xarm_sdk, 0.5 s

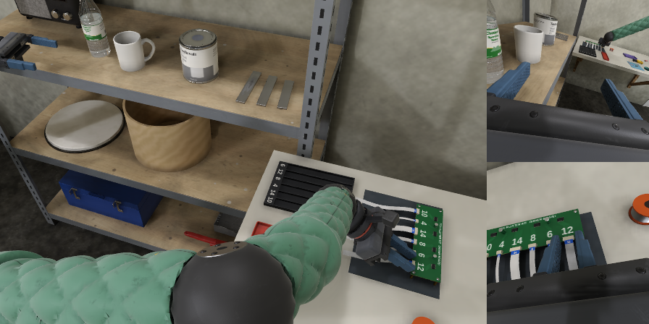R 434 -972 36, -5 -84 -54, -100 6 0, 23. L 727 66 187, 10 -99 -7, -100 -10 1, 110. Camera -126 -773 831, 67 20 -72, 28 -96 -1
right.set_servo_cartesian([434.1, -971.7, 36.1, -180.0, -57.4, -93.4])
right.set_gripper_position(178)
left.set_servo_cartesian([727.2, 66.1, 186.9, 173.7, -85.8, -78.2])
left.set_gripper_position(850)

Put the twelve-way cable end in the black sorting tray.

right.set_servo_cartesian([433.6, -971.8, 36.1, -179.9, -57.8, -93.5])
right.set_gripper_position(62)
left.set_servo_cartesian([727.3, 66.1, 186.8, 174.3, -85.9, -78.7])
